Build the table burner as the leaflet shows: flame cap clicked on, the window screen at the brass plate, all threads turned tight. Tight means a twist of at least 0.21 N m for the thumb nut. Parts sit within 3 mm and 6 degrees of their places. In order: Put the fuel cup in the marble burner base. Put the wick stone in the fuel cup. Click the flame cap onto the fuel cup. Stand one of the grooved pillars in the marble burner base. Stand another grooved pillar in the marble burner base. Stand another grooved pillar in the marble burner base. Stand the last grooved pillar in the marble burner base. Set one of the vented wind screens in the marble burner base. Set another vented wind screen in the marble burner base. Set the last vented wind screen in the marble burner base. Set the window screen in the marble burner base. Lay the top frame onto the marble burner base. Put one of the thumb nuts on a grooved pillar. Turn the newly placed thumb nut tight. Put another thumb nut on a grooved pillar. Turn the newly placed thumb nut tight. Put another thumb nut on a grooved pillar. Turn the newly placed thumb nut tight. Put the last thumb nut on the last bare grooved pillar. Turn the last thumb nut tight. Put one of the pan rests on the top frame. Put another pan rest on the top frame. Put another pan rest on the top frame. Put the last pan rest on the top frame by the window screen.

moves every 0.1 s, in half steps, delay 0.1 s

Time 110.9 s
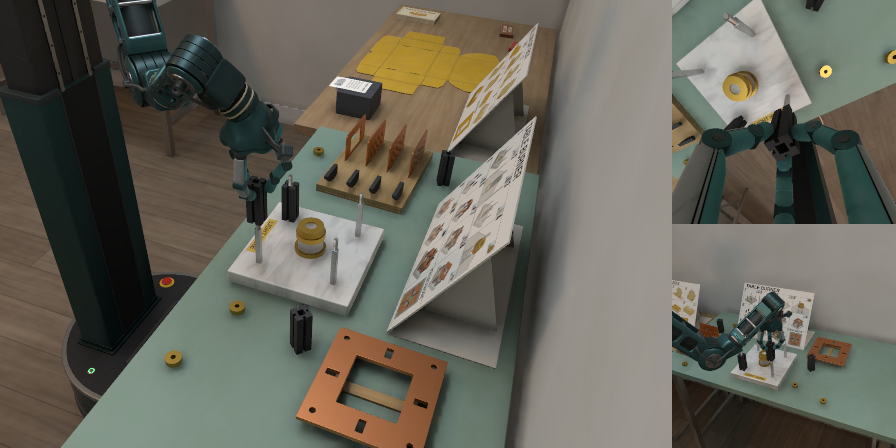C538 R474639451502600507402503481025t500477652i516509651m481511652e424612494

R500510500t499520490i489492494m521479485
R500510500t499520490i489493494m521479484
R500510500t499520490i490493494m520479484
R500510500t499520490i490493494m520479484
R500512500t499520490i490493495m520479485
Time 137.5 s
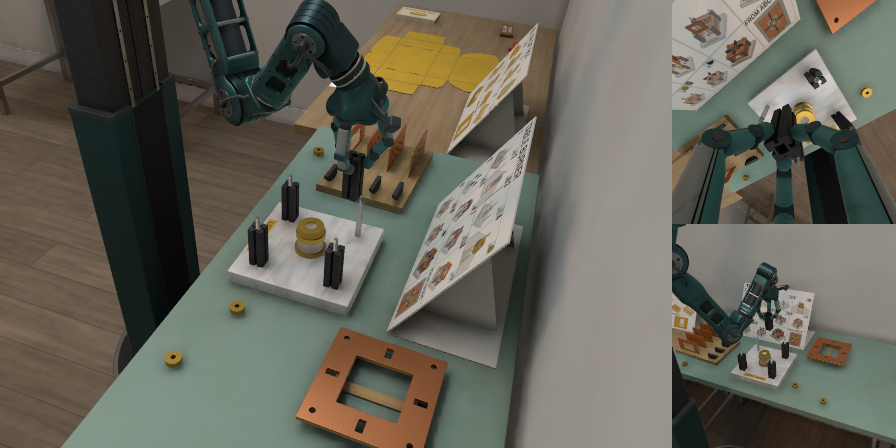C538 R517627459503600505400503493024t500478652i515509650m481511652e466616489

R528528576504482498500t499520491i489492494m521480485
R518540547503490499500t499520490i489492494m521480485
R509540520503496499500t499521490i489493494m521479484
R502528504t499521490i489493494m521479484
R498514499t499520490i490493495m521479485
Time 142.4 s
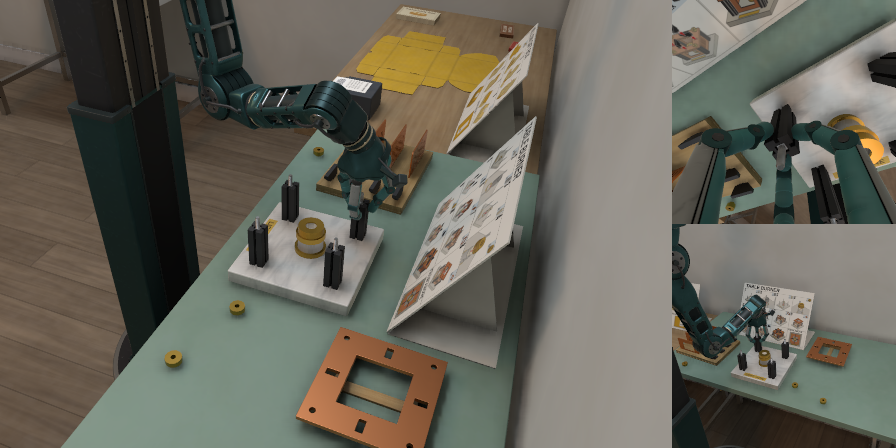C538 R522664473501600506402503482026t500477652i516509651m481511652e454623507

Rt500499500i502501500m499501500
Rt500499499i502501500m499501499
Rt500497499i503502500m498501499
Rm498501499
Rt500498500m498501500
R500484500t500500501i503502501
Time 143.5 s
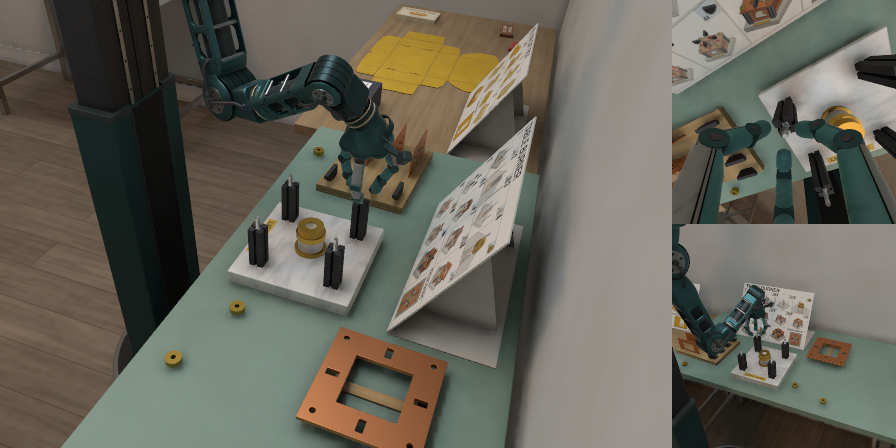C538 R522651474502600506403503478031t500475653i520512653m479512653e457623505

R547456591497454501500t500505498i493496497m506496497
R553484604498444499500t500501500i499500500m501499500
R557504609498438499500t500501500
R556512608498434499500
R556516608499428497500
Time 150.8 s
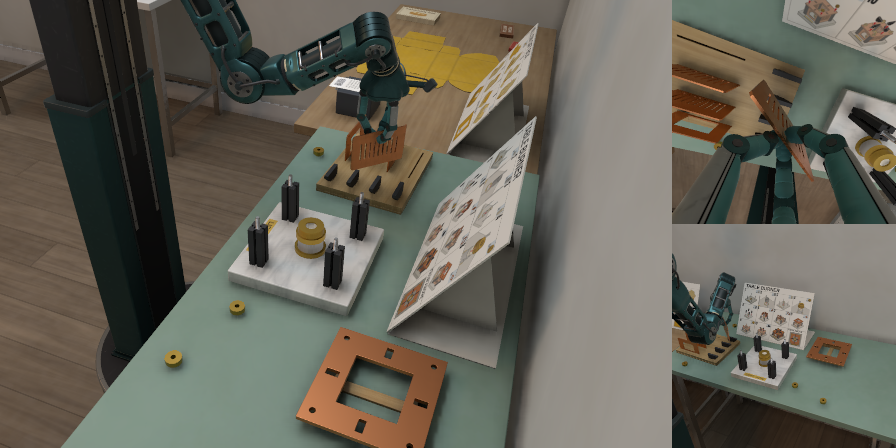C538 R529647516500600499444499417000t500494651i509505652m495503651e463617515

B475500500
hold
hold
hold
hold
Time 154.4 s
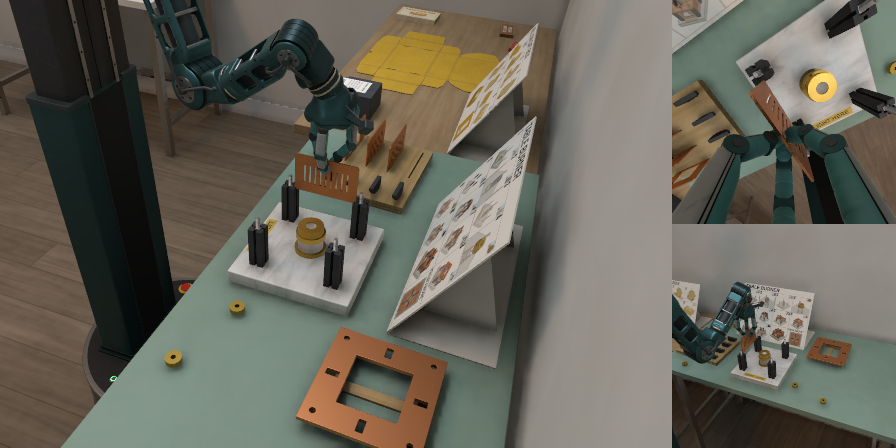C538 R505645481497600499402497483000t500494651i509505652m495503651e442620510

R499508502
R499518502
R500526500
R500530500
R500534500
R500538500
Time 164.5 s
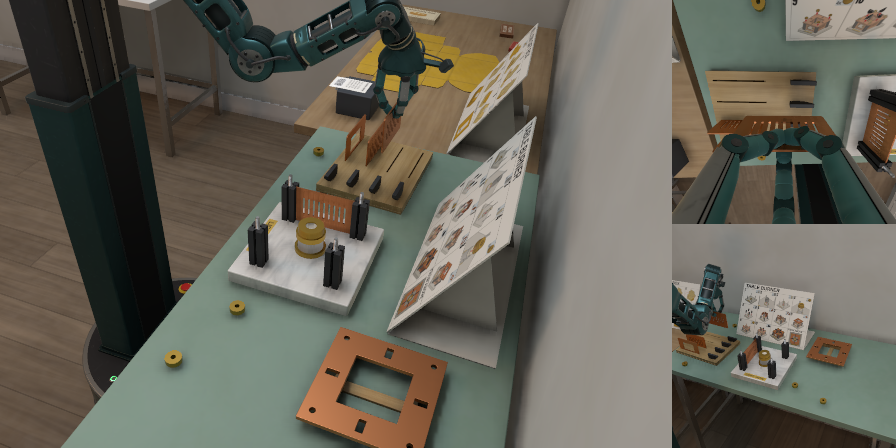C538 R540638524500600500421500439000t500494650i505503651m491505652e467609520

R461486389
R463486390499498502500
R463486390499498502500
R463486390
R463486390501498503500
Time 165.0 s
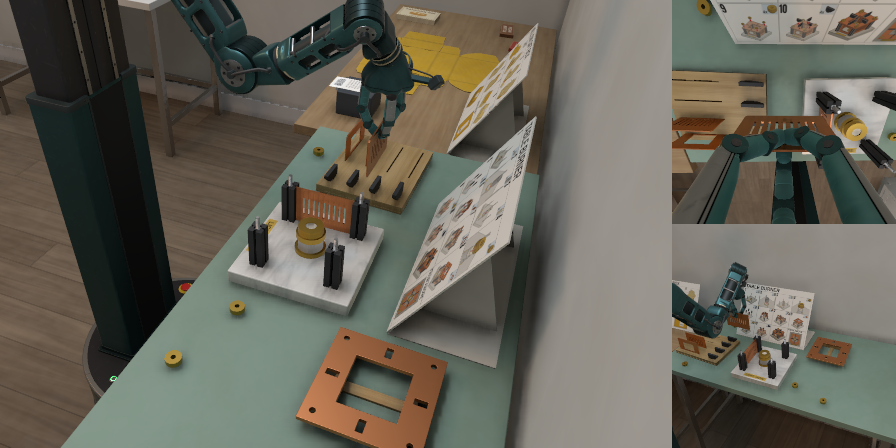C538 R530634494500600500423500437000t500494650i505503651m491505652e464608506

R463486390
R463490390499498502500
R464500395
R469522413
R480542438
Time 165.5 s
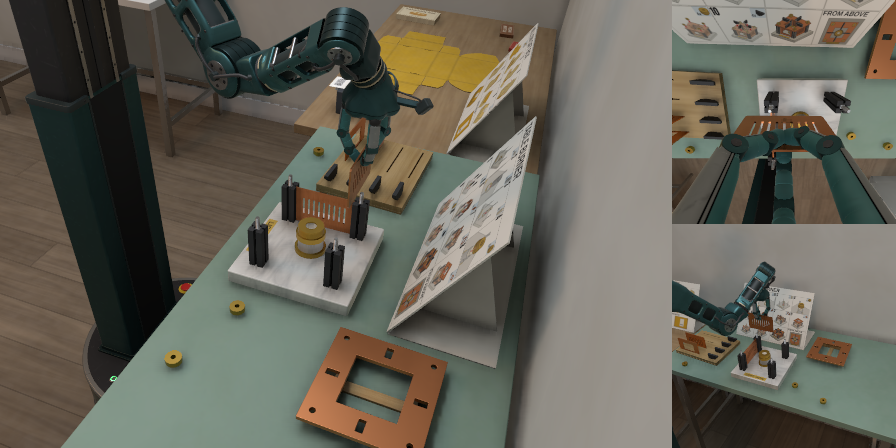C538 R520632464499600500424499435000t500494650i505503651m491505652e461603490

R488546469
R496536491
R500520500
hold
hold
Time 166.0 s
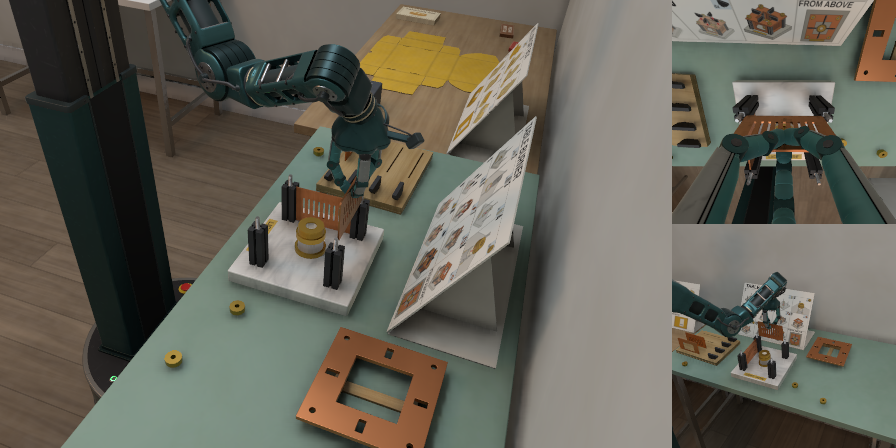C538 R517641455498600500424499435000t500494650i505503651m491505652e459603487

R499500502
hold
R499504502
R498508503
R496510502
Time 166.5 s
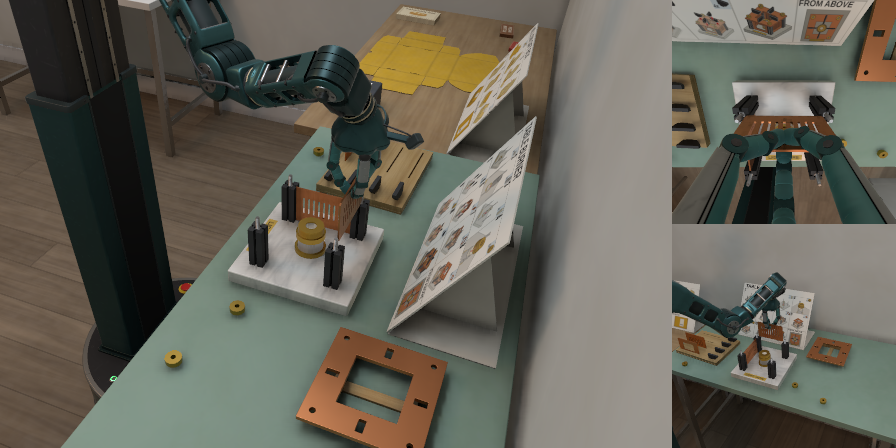C538 R517642456498600500424499435000t500494650i505503651m491505652e458603488

R498510499
R500510500
R500510500
hold
hold
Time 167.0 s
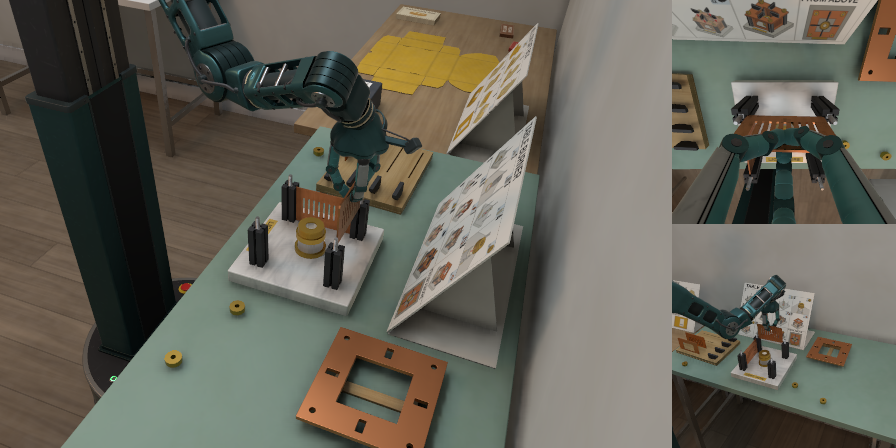C538 R517644456499600500424499435000t500494650i505503651m491505652e458604488

R499500497
hold
hold
hold
hold
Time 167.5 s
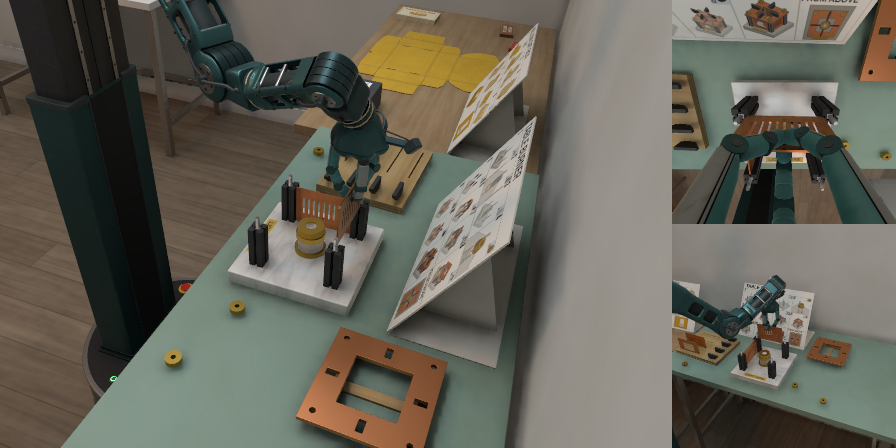C538 R517644456498600500424499435000t500494650i505503651m491505652e458604488

hold
R498496496
R498492496
R499490497
R500488500
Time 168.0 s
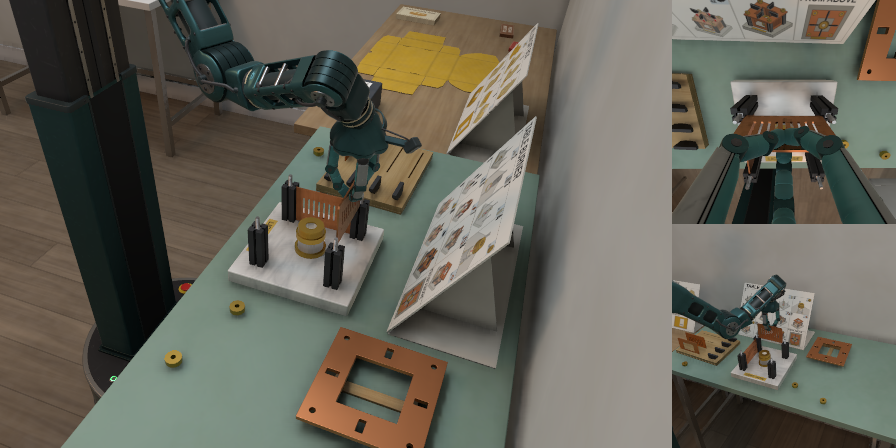C538 R516643456498600500424499435000t500494650i505503651m491505652e458604488

R502486501
R502488501
hold
hold
hold
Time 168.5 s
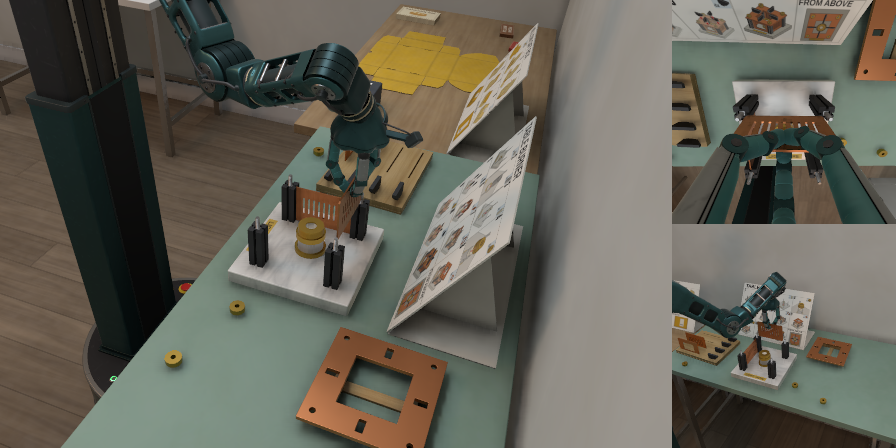C538 R516641456498600500424499435000t500494650i505503651m491505652e458603488

R500502500
R500506500500498500500
R499510502
R499512502
R500510500
R500510500
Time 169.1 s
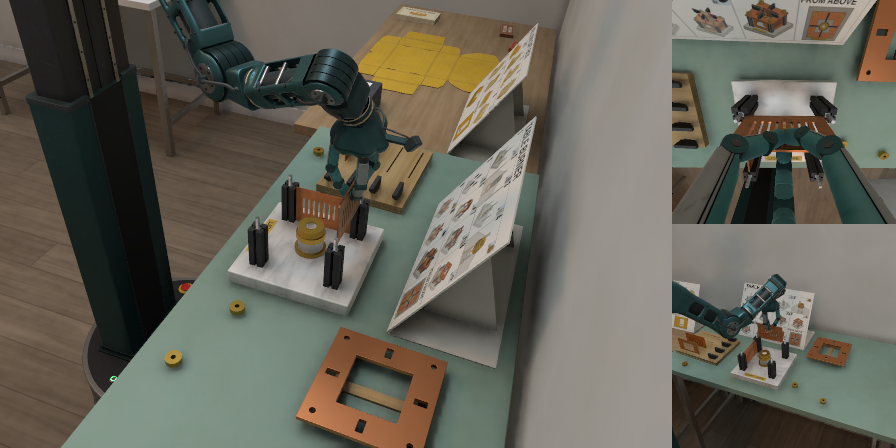C538 R516643456498600500424499435000t500494650i505503651m491505652e458604488

R500510500
hold
R500502500
hold
hold
R500508500502500501500
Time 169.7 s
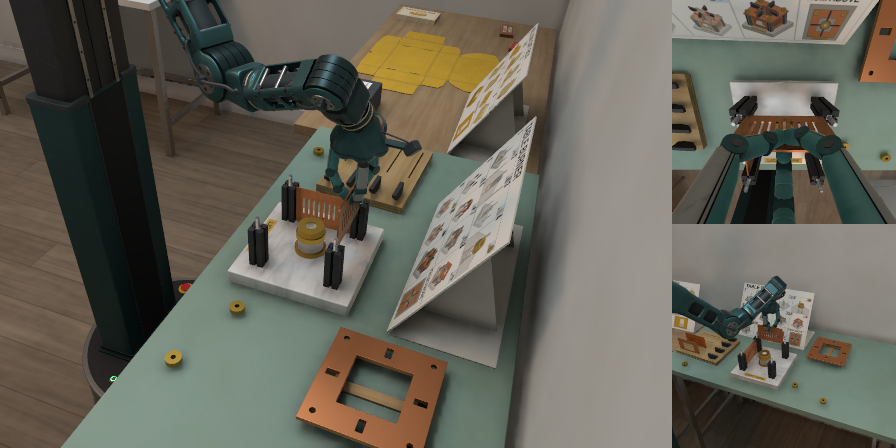C538 R516645456498600500424499435000t500494650i505503651m491505652e458604488

R501516498
R501524498502500501500
R500530500
R500536500
R500538500
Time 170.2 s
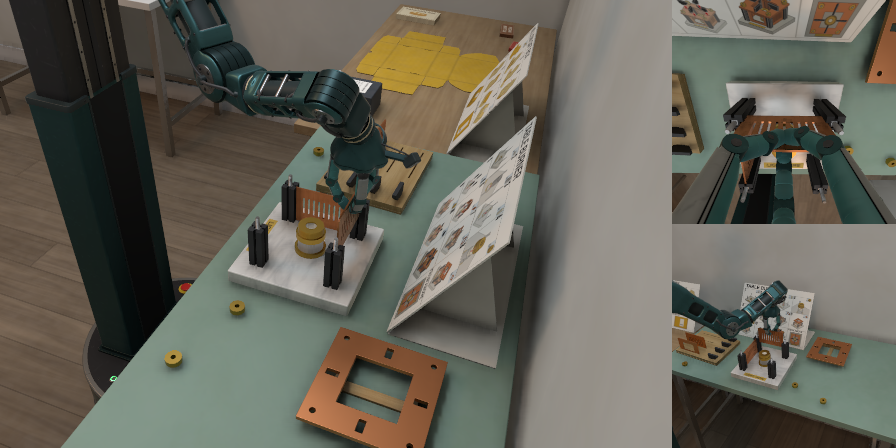C538 R517651456497600501424499435000t500494650i505503651m491505652e458604488

R499538502
R499538502
R500536500
R500532500
R500524500
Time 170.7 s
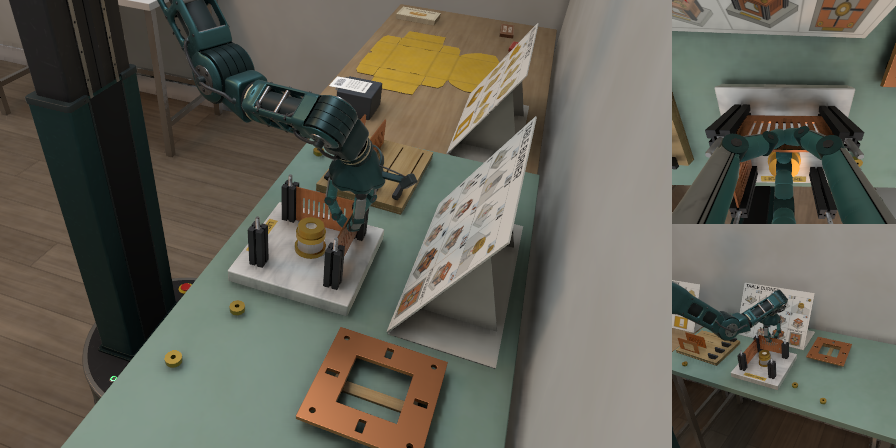C538 R517661456497600501424499435000t500494650i505503651m491505652e457605489

R500520500
hold
R500502500
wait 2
Ri467481467m536479466
Rt500518487i475486477m528484476
Rt500502497i494496493m510494492
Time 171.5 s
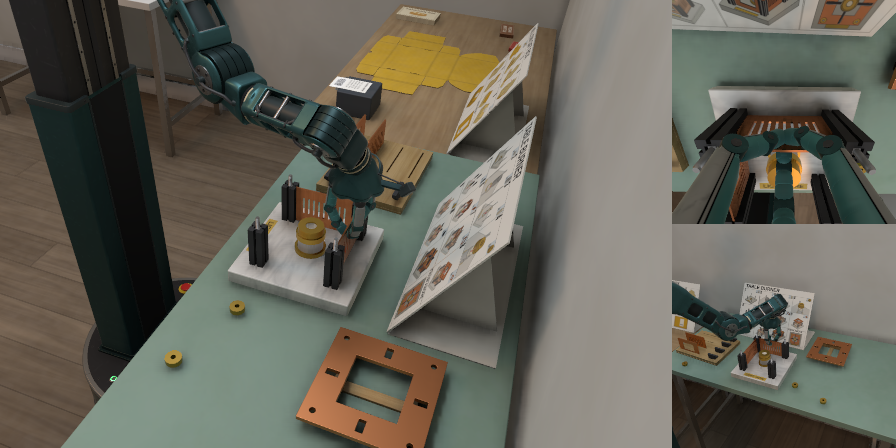C538 R517665456498600501424499435000t500494650i505503651m491505652e457605489

Rt500490502i508505501m495503500
Rt500489503i510506502m493504501
Rt500489503m493504501
Rt500494501i506504501
Rt500498500i502501500m499501500
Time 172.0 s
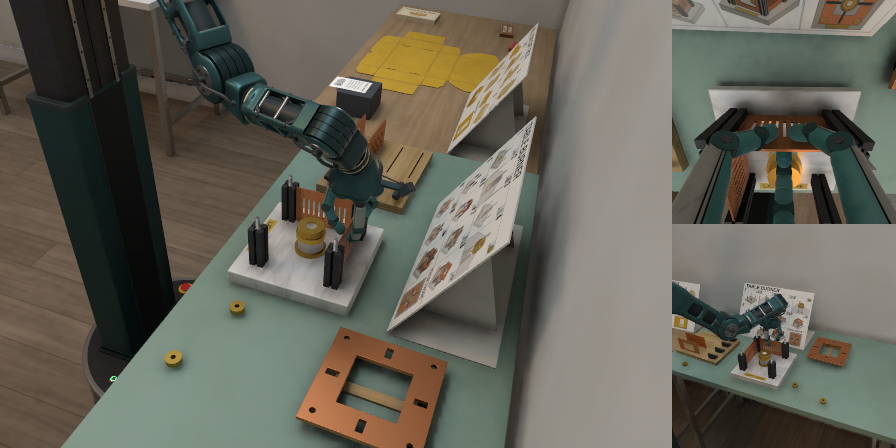C538 R517665456498600501424499435018t500482653i514508652m485509653e457605489

R500496500t500498500i502501500m499501500
R500480500t500498500i503502500m498501500
R501458503500498500500
R502436513500494500500i502501500
R505424526500490500500
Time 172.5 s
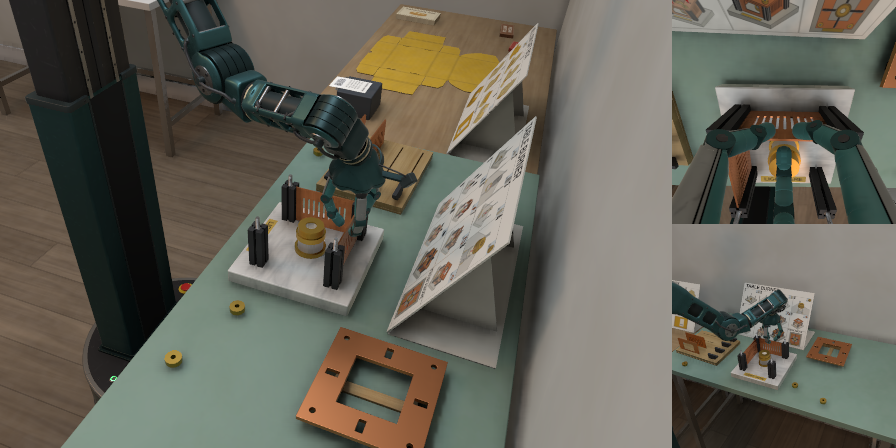C538 R517658456498600501425499434024t500480653i518510652m482510653e457605489

R510432556500484500500
R516448585502480501500
R519472606502476501500
R520490611501472498500
R520502611501468498500
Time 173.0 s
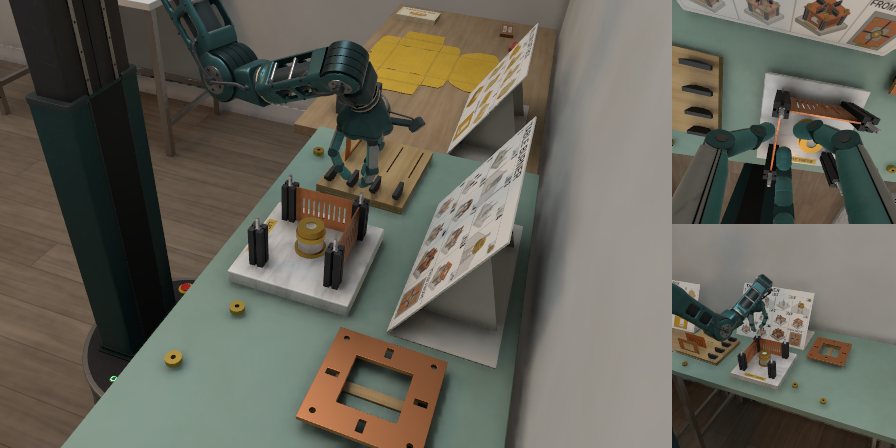C538 R520645476498600501438499422025t500479653i518510652m482511653e459608496

R520508611502468501500
R520510611502466501500
R520512611501464498500
R520512611501464498500
R520512611503466499500
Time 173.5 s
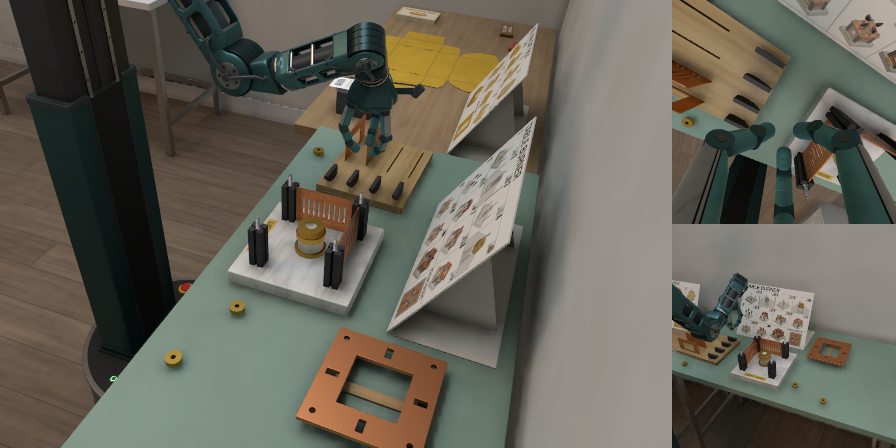C538 R525647506499600500466500406025t500479653i518510652m482511653e461611510

R520512611503466499500
R521512610501468498500
R520512611501470498500
R520510611501472498500
R520512611501474498500
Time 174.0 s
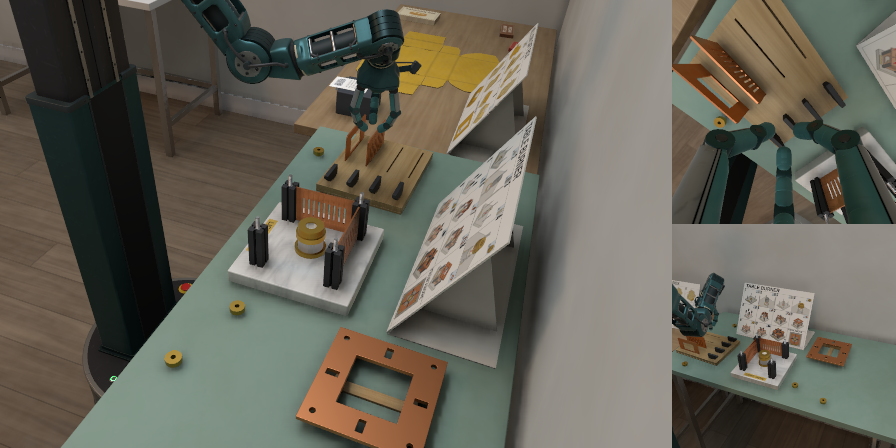C538 R531650536499600500495500400025t500479653i518510652m482511653e466610522

R519514606501476498500
R516526588501482498500
R513536567501488498500
R507540535
R503534511
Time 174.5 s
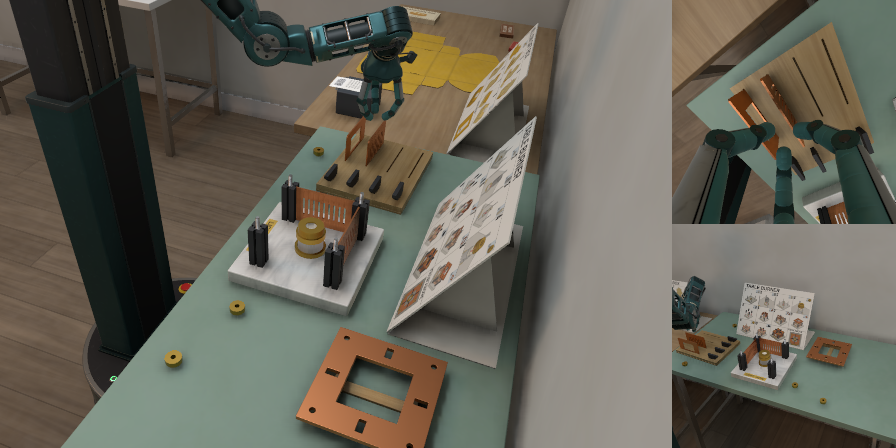C538 R535657560500600500512500401025t500479653i518510652m482511653e472605533

R498520499
hold
R499500497500498500500
hold
R500500500500500500500
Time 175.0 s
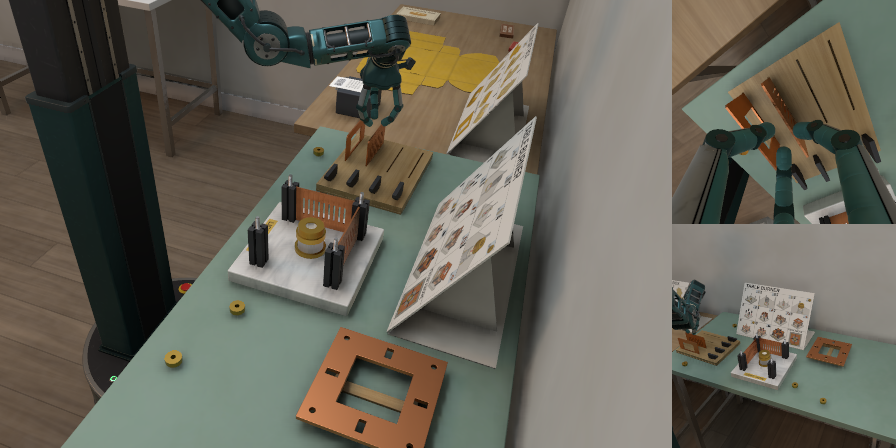C538 R535661560500600500513500401025t500479653i518510652m482511653e472605534

hold
R500506500
R500514500
R501522498
R501526498
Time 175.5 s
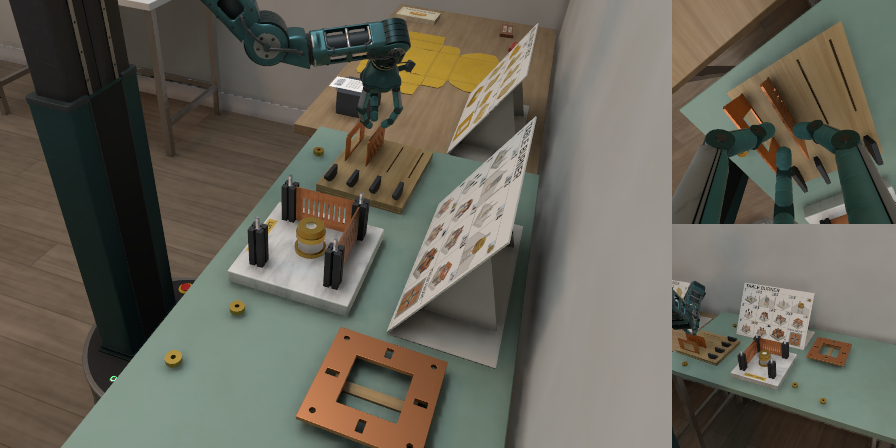C538 R535663560500600500513500401025t500479653i518510652m482511653e472605534

R500526500
R500526500
R500524500
R500518500
hold
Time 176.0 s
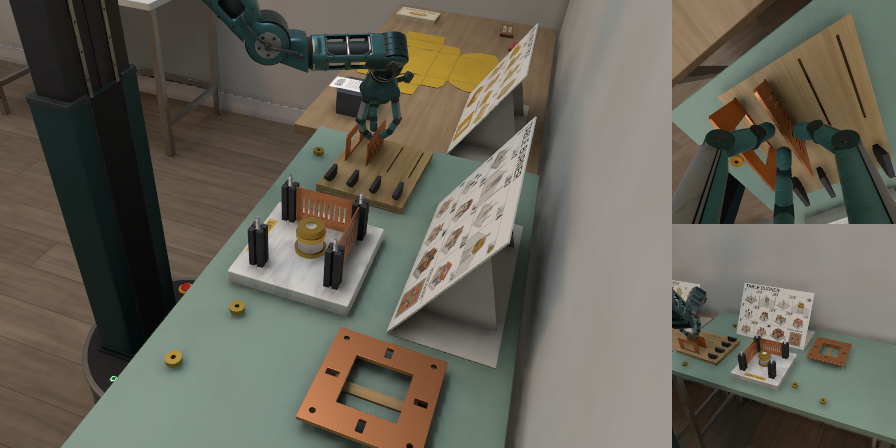C538 R535670560500600500513500401025t500479653i518510652m482511653e472605534

R500502500
Rt500503500i498499500m503498500
Rt500505500i496498500m505497500
Rt500505500
Rt500505500i496498500m505497500
Rt500505500i496498500m505497500
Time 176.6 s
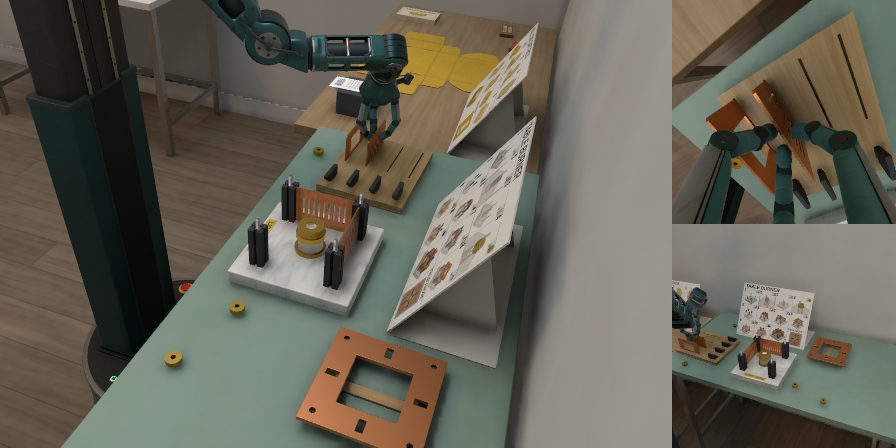C538 R535670560500600500513500401017t500484653i515509652m485508653e472605534

Rt500505500i496498500m505497500
Rt500505500i496498500m505497500
Rt500505500i496497500m505497500
Rt500505500i496497500m505497500
Rt500505497i493496496m508496495
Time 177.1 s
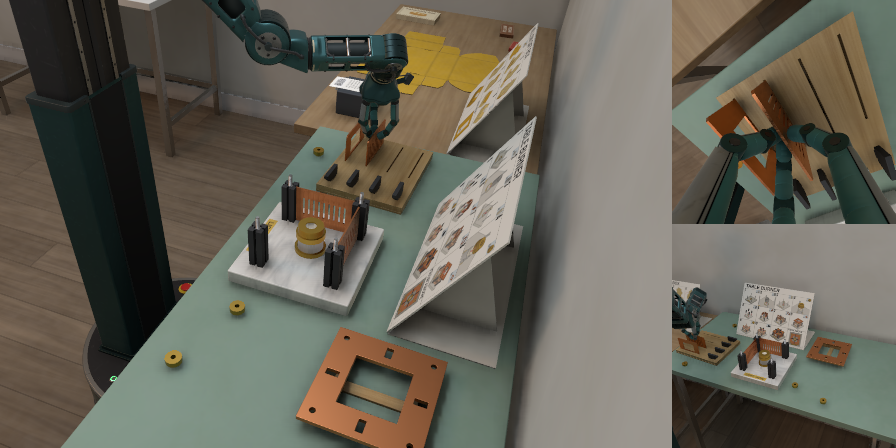C538 R535670560500600500513500401006t500490653i511507653m491505653e472605534

Rt500516489i478487484m522488483
Rt500526480i466480469m533481468
Rt500529478i464479465m535480465
Ri465480466
Ri465480467
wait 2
R500496500
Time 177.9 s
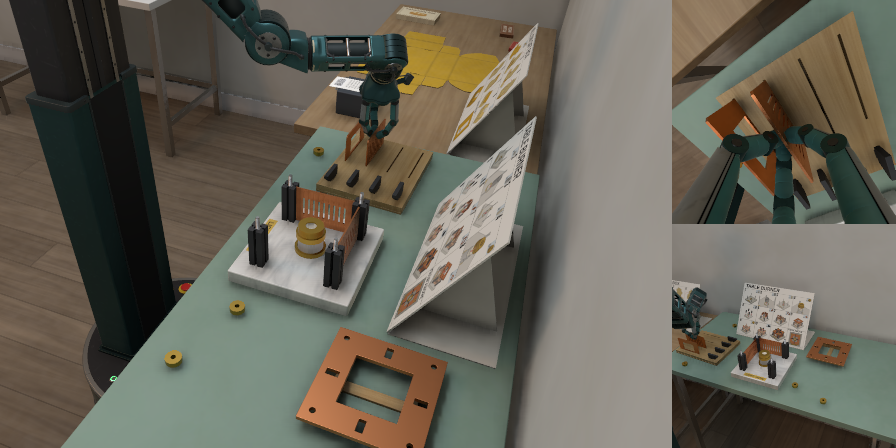C538 R535670560500600500513500401000t500494651i509505651m495503651e472605534

R500492500
R500486500
R497484501
R500482500
R500478500
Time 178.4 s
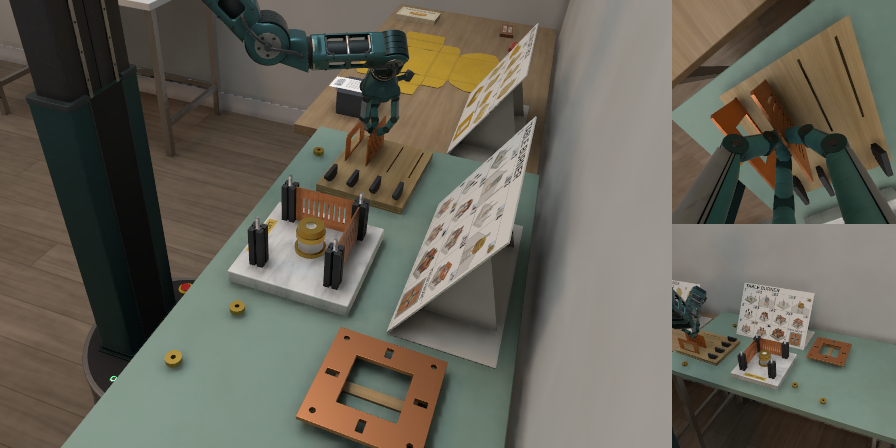C538 R535668560500600500513500401000t500494651i509505651m495503651e472605534

R500472500
R498470499
R500470500
R500474500
R500484500
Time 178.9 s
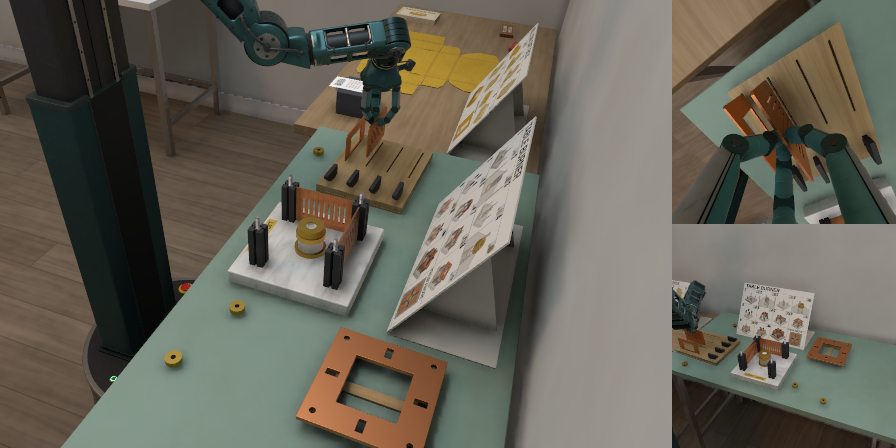C538 R535661560500600500513500401000t500494651i509505651m495503651e472605534

hold
hold
hold
R495480485500504500500
R487460464500510500500
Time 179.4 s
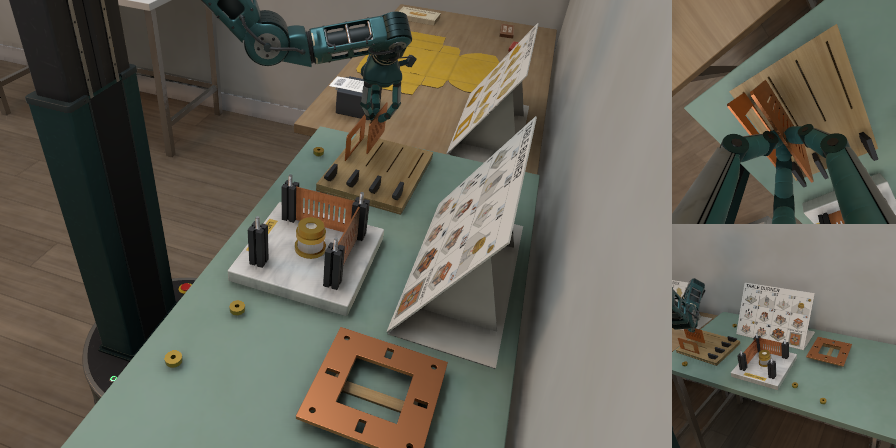C538 R535659560500600500513500401000t500494651i509505651m495503651e472605534

R474458432500518500500
R464466407502526501500
R459474395502532501500
R459476392499536502500
R459478392499542502500
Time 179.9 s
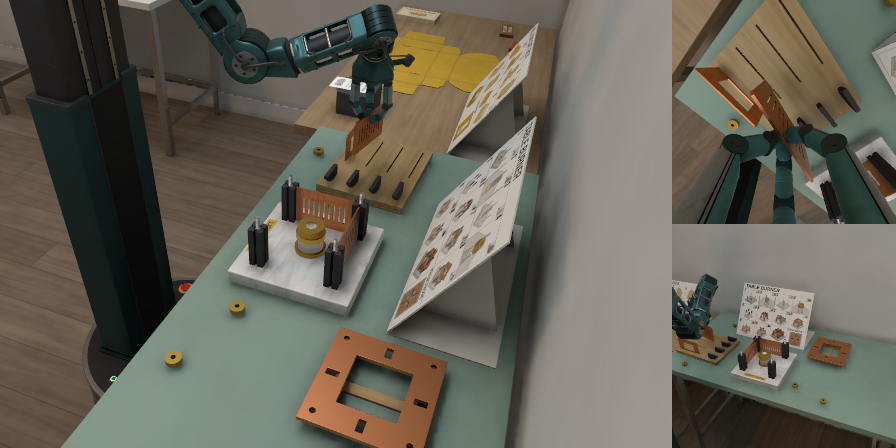C538 R527649538501600501491501400000t500494651i509505651m495503651e464611525

R459476392499544502500
R459476392499546502500
R459476392499550502500
R459478392499550502500
R459478392497550501500
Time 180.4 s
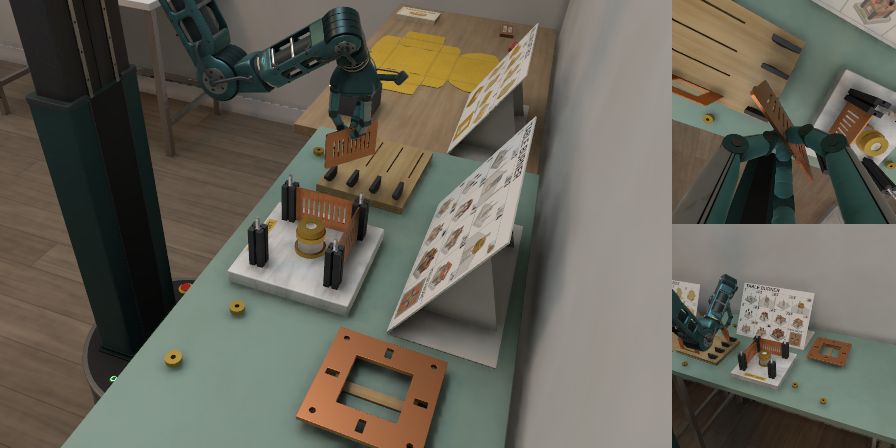C538 R516643509500600501450501414000t500494651i509505651m495503651e453616515

R459478395497550501500
R459476395499550502500
R460476393499548502500
R460476390499546502500
R459478392499544502500
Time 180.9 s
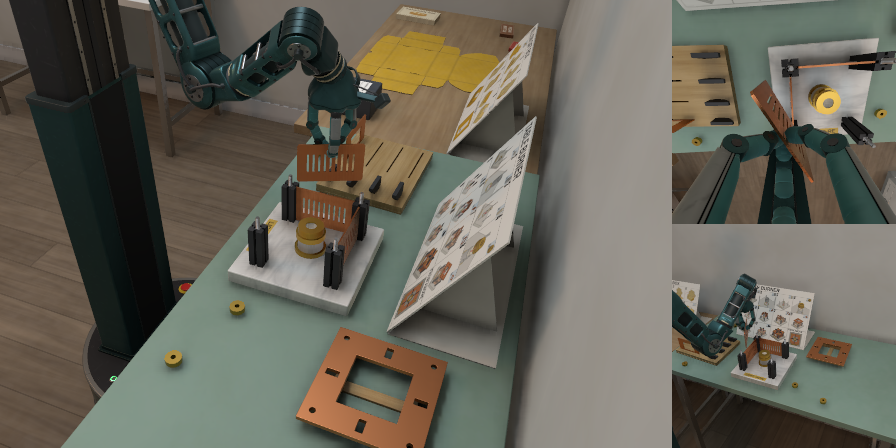C538 R505637480500600501417501445000t500494651i509505651m495503651e447616505

R460478393497540501500
R459482392497536501500
R461488396497532501500
R467512413499526502500
R475536438499518502500
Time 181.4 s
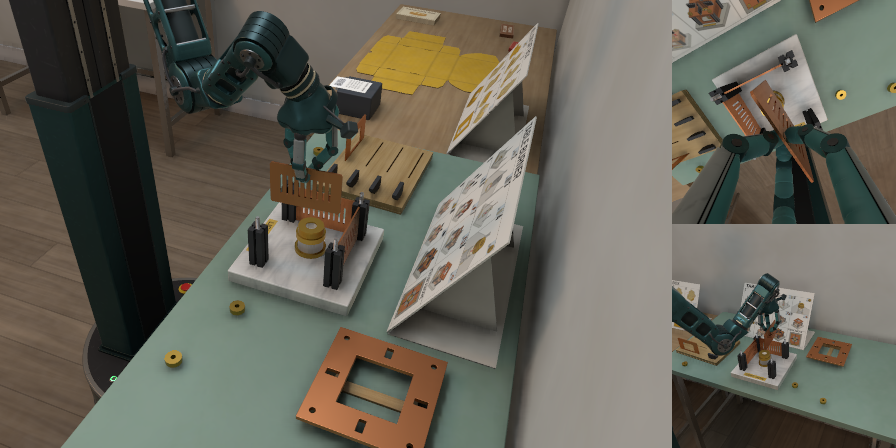C538 R495633452500600500403500476000t500494651i509505651m495503651e445612492

R486544465498510499500t500527480
R496536491
R502520501
R501506503
hold
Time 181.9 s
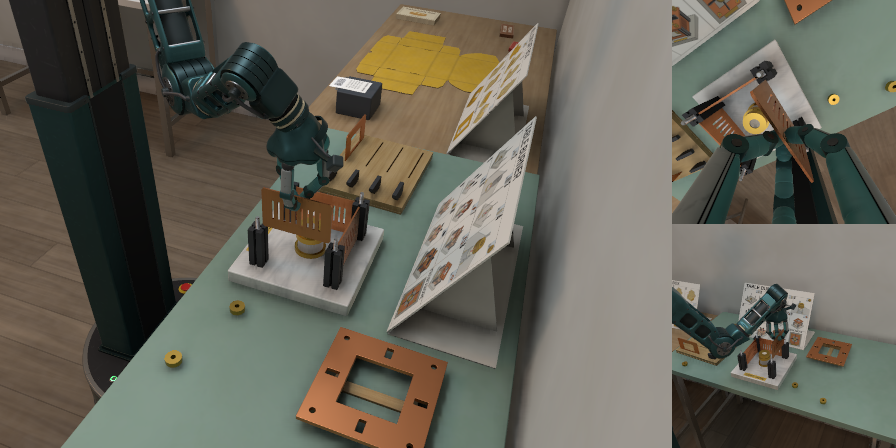C538 R492641445500600500401500483000t500494651i509505651m495503651e442613491

R500500500
hold
R499504502
R499508502
R499510502
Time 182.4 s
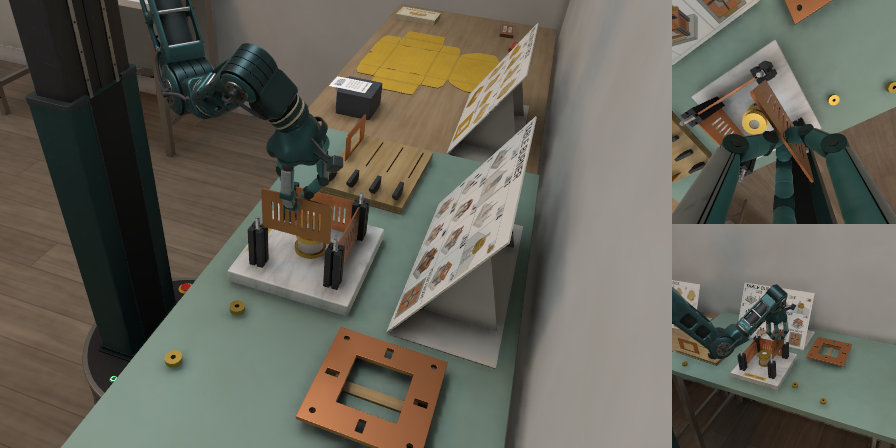C538 R492642445500600500402500483000t500494651i509505651m495503651e441613491

R500510500
R500510500
R500510500
hold
R499502502
